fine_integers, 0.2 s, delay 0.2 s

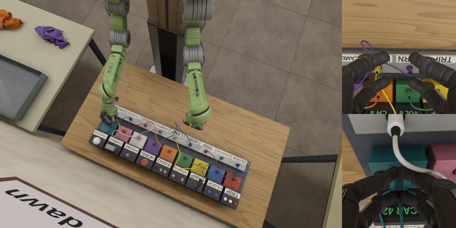R 572 -101 83, 47 0 -88, 1 100 1, 0, tips 18 -5 145, 18 4 145, -18 9 147, -18 -9 146. L 415 362 213, 0 0 -100, 1 100 0, 24, tips 18 20 147, 18 -20 147, -18 -20 147, -18 20 147. Base. Camera 656 338 1237, -23 -10 -97, -40 92 0
57177,-10069,8345,127,26479,51,0,1842,-548,14489,1842,387,14500,-1842,858,14655,-1842,-928,14625,41464,36231,21309,152,31406,4,2387,1815,1972,14670,1842,-2014,14659,-1842,-1996,14669,-1842,2026,14658,0,0,0

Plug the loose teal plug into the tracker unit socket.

57100,-10157,7569,120,26583,48,0,1842,1866,12950,1842,-3027,11946,-1842,-2995,11967,-1842,2867,12029,41544,36220,21286,153,31424,-3,2432,1814,1991,14664,1842,-1964,14652,-1842,-2007,14664,-1842,2094,14659,4,-4,0
